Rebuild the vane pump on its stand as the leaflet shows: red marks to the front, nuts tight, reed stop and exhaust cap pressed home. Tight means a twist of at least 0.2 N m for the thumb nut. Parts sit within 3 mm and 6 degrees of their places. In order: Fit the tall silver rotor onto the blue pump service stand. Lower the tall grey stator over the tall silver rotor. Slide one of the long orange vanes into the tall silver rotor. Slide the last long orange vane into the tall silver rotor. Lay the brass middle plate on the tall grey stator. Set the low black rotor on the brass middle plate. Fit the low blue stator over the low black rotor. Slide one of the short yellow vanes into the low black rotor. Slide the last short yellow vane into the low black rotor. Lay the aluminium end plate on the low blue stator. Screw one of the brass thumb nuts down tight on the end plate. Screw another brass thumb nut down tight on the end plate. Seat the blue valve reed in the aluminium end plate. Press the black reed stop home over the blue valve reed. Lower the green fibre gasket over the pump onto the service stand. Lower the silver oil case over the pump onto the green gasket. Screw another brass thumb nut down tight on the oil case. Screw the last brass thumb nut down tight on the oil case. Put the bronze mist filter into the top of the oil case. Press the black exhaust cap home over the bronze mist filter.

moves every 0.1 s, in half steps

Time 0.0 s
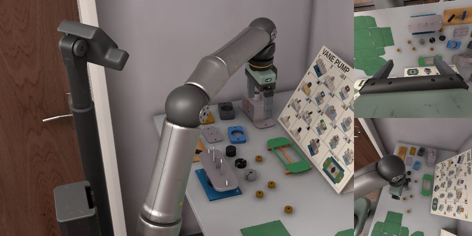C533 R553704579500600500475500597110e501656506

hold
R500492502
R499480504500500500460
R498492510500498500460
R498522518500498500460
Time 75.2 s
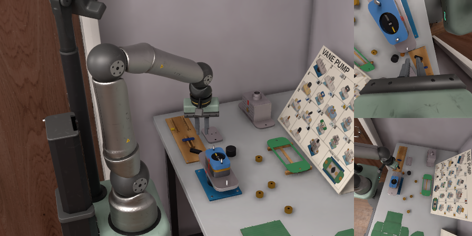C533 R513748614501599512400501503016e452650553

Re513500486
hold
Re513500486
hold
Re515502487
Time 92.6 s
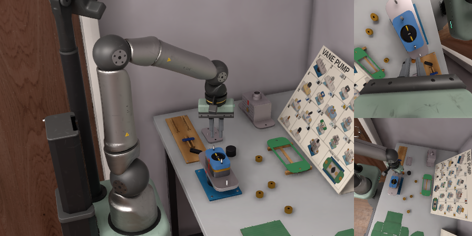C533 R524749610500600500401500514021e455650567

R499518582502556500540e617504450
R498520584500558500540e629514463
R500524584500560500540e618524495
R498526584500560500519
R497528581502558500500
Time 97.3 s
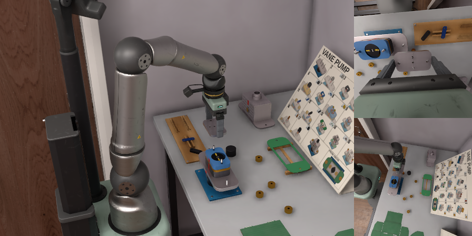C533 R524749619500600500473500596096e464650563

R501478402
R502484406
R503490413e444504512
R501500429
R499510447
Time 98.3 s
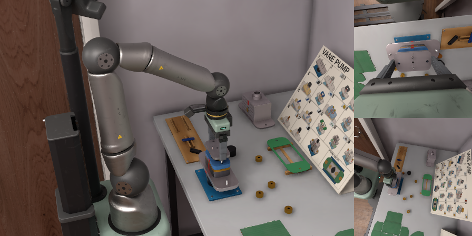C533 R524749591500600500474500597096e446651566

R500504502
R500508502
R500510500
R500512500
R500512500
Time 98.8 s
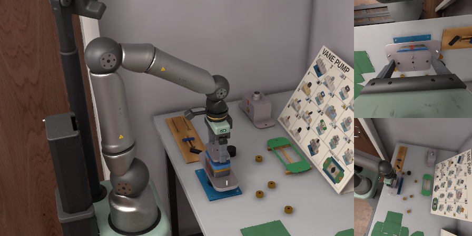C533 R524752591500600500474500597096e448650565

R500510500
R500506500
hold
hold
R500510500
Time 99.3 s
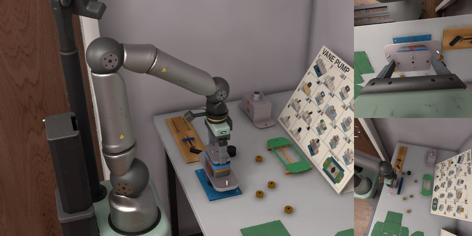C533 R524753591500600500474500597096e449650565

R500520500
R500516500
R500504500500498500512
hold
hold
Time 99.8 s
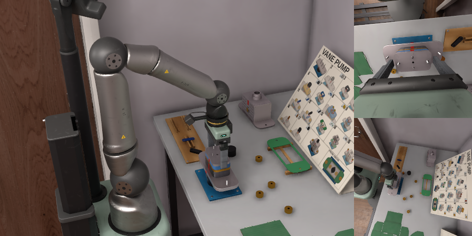C533 R524756591500600500474500596108e451650564

hold
R500496500
R500480500
R502460500
R509450498500494500500
R519450496500484500500
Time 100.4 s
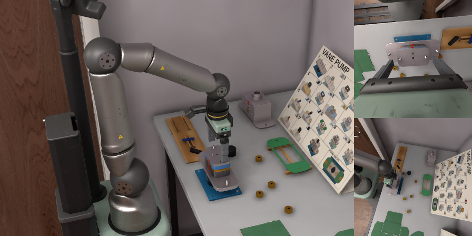C533 R525749591500600500472500596108e447651565

R534464493500472500500
R547482492500462500500
R562502489500448500500
R573516485498434500500
R579530484498426500500
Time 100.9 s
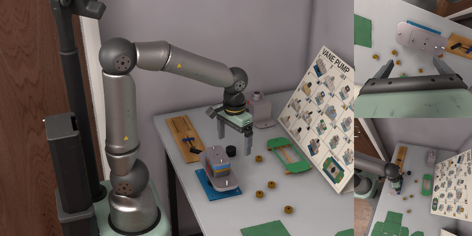C533 R539745588500600500434500575108e461650561

R579538486500422500460
R575544486500422500460
R572550487500422498460
R566556488500422498463e588524470
R557562490500426498500
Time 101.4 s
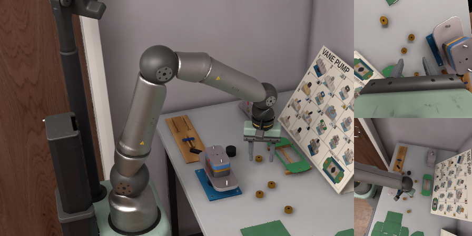C533 R559758584499600500400499509038e487655554

R543564491500444498500
R529562496500462500500
R517552498500480500500
R506538499500492498500
R500518500
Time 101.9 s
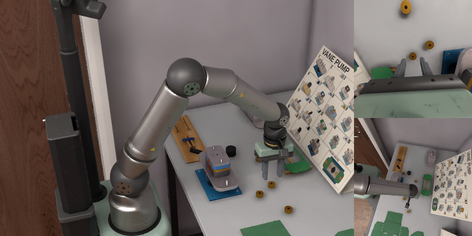C533 R567773583500600500403500477038e502661550

hold
R500500500
hold
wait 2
R500514500
R500528500
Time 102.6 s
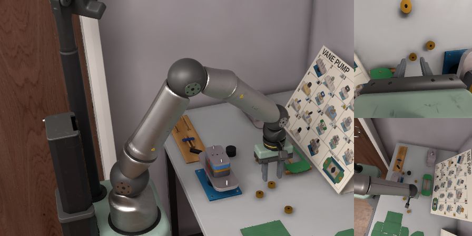C533 R567775583500600500403500477038e502661550

R500532500
R500528500
R500524500
R500518500
R500510500
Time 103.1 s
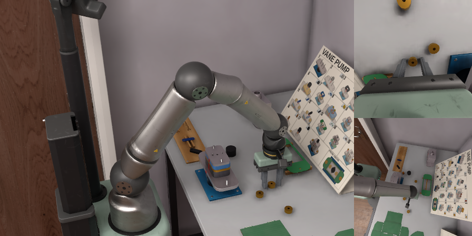C533 R567782583500600500403500477038e507664550

R500504500500500500462
hold
hold
hold
R500496500
R500482500
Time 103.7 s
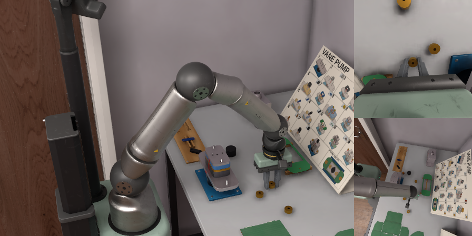C533 R567782583500600500403500477024e507664550

R500464500
R496446501500494500500
R489436506500484500500
R478434507500468500500
R469438512500452500500
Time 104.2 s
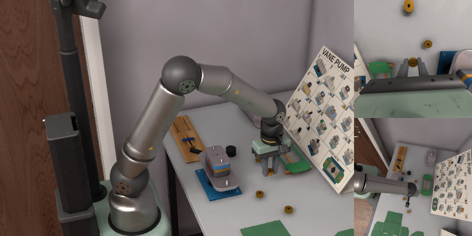C533 R564768584500600500407500464024e497659550

R458444515500442500500
R451450520500438502500
R444458521500436502500
R442464522500436500500
R438468523500438500500
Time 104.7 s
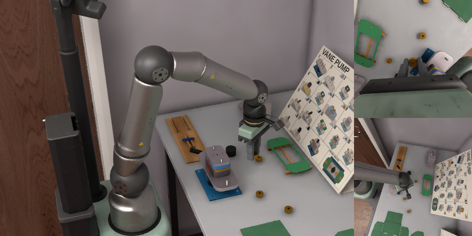C533 R550755589500600500443500418024e479652554

R437472525500438502500
R435474525500436502500
R435476525500436500500
R433478524500440500500
R433482524500448500500
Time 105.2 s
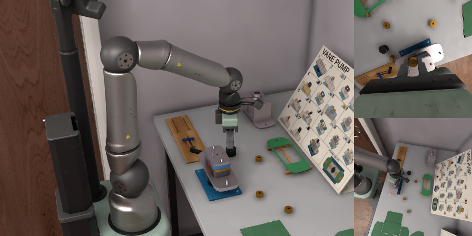C533 R532748596500600500499500400024e456650566

R440490522500466500500
R451500518500482502500
R473512511
R489518506
R498514502
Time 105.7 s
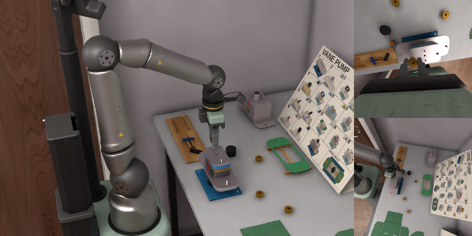C533 R521749600500600500516500401024e446651569

hold
R500500500
hold
hold
R500504500
R500508500
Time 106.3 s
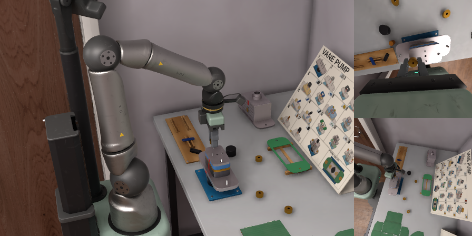C533 R521750600500600500516500401024e447651569

R500510500
R500510500
R500512500
R500514500
hold
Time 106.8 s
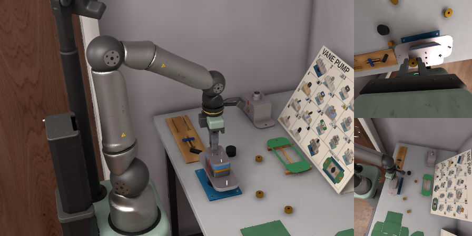C533 R521753600500600500516500401024e449651568

hold
R500504500500546500500
R500504500500592500500
R500504500500608500500
R500504500500610500500e489506520
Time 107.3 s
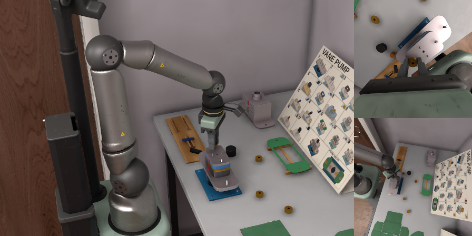C533 R521753600500600500453500412024e448651570

R500504500500610500500
R500504500500610500500e485508533
R500504500500610500500
R500504500500610500500e492504519
R500504500500610500500e502500500
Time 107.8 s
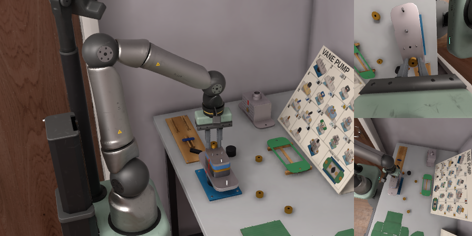C533 R521753600500600500400500496024e445653577

R500504500500610500500e502498498
R500504500500610500500e502500500
R500504500500610500500e502500498
R500504500500610500500e502500498
R500504500500610500500e502498498
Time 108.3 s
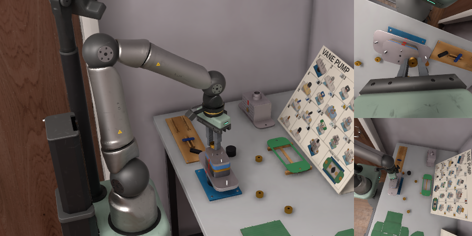C533 R522753600500600500446500584024e445653577

R500504500500610500500e500500502
R500504500500610500500e500500502
R500504500500610500500e502500498
R500504500500610500500e502500498
R500504500500610500500e500500500
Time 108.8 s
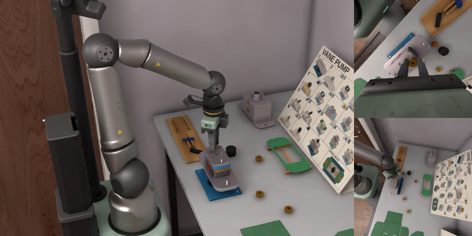C533 R522753600500600500546500589024e445653577

R500504500500610500500e503498497
R500504500500610500500e503498495
R500504500500610500500e500500498
R500504502500610500500e502500498
R500504502500610500500e503498495
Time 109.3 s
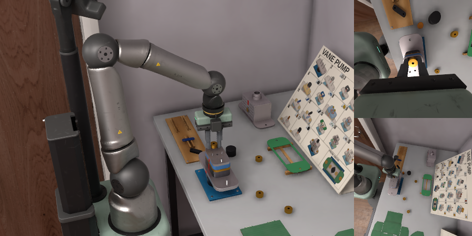C533 R521753600500600500600500505024e445653577

R500504502500610500500e500498500
R500504500500602500500e499500504
R500504500500564500500
hold
R500504500500504500500
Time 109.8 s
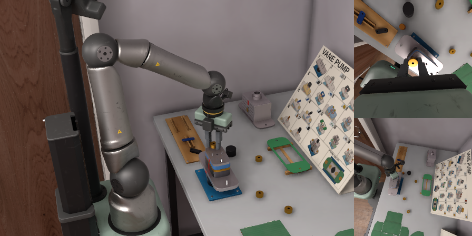C533 R521753600500600500586500449024e444653578

hold
R500504500500502500510
hold
R500502500500500500500
hold
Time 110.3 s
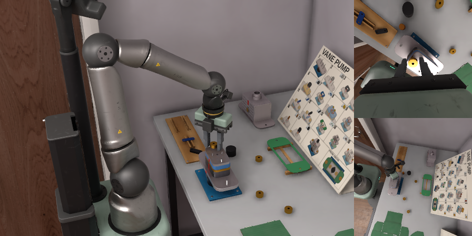C533 R521753600500600500585500448034e445653578

R500500500500492500500
R500500502500454500500
R500500502500412500500
R500500500500394500500
R500500500500392500500
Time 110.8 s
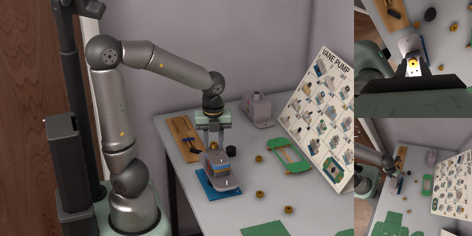C533 R521753600500600500599500512034e447651572

R500500500500392500500
R500500500500392500500
R500500500500392500500
R500500500500392500500
R500500500500392500500
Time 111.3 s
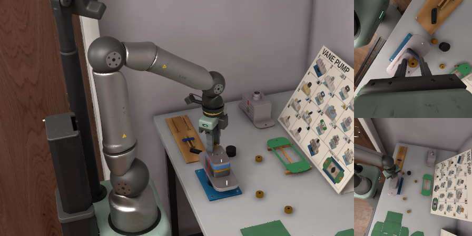C533 R521753600500600500540500591034e450650566

R500500500500392500500
R500500500500392500500
R500500500498392500500
R500500500498392500500
R500500500500392500500
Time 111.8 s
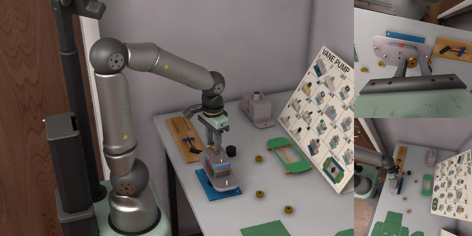C533 R521753600500600500441500581034e452650563

R500500500500392500500
R500498500500392500500
R500498500500392500500
R500500500500390500500
R500500500498392500500e502500502
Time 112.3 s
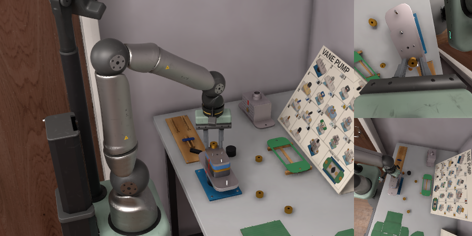C533 R521753601500600500401500490034e453650562

R500500500498392500500
R500500500500392500500
R500500498500390500500
R500500500500392500500
R500500500500392500500
